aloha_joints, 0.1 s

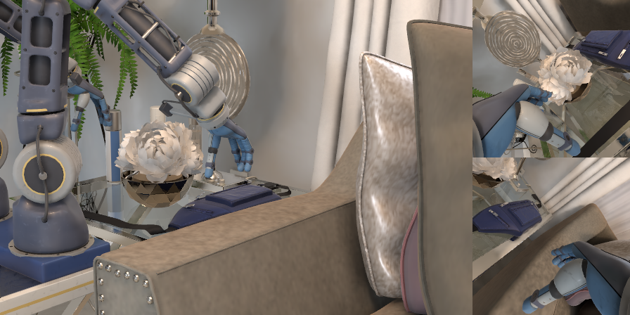R joints 44 -3 -5 137 56 33 -94, 484 -331 184, 0 0 -100, 100 0 0, 79, tips 13 -10 103, 16 89 104, 3 74 104, -11 78 103. L joints 2 -22 7 145 -2 19 6, 494 99 218, 0 0 -100, -100 0 0, 81, tips 13 10 103, 18 -89 104, 3 -89 105, -11 -90 102. Torso joints 243. Camera -663 -1345 554, 74 64 -22, 65 -76 1
[0.039, -0.376, 0.122, 2.537, -0.027, 0.336, 0.111, 1.00, 0.013, 0.010, 0.103, 0.018, -0.089, 0.104, 0.003, -0.089, 0.105, -0.011, -0.090, 0.102, 0.775, -0.055, -0.090, 2.388, 0.971, 0.581, -1.641, 0.98, 0.013, -0.010, 0.103, 0.016, 0.089, 0.104, 0.003, 0.074, 0.104, -0.011, 0.078, 0.103, 0.243]

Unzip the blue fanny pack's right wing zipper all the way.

[0.039, -0.376, 0.122, 2.537, -0.027, 0.336, 0.112, 1.00, 0.013, 0.010, 0.103, 0.018, -0.089, 0.104, 0.003, -0.089, 0.105, -0.011, -0.090, 0.102, 0.775, -0.055, -0.090, 2.388, 0.971, 0.581, -1.641, 0.75, 0.013, -0.010, 0.103, 0.014, 0.089, 0.104, 0.005, 0.036, 0.067, -0.009, 0.033, 0.059, 0.243]
